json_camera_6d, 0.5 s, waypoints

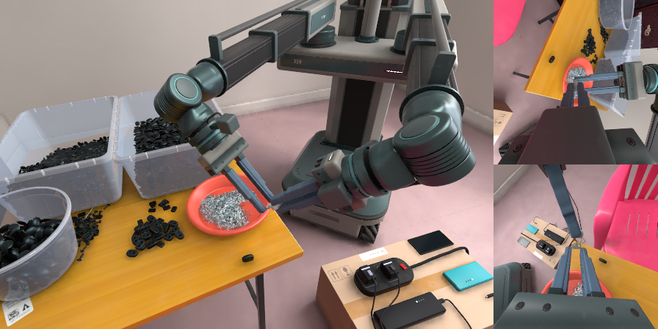R 32 68 521, 63 76 15, -67 64 -37, 16. L 59 66 486, -65 35 67, -61 -77 -19, 6. Camera 1102, -6 -80 -60
{"right": {"position": [0.032, 0.068, 0.521], "rotation": [0.381, -0.133, -0.915, -0.674, 0.637, -0.374], "gripper": 0.016}, "left": {"position": [0.059, 0.066, 0.486], "rotation": [-0.446, 0.536, -0.717, -0.611, -0.767, -0.193], "gripper": 0.006}}

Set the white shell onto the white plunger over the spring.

{"right": {"position": [0.032, 0.068, 0.521], "rotation": [0.381, -0.134, -0.915, -0.674, 0.637, -0.374], "gripper": 0.000}, "left": {"position": [0.058, 0.067, 0.491], "rotation": [-0.431, 0.541, -0.722, -0.629, -0.754, -0.189], "gripper": 0.000}}
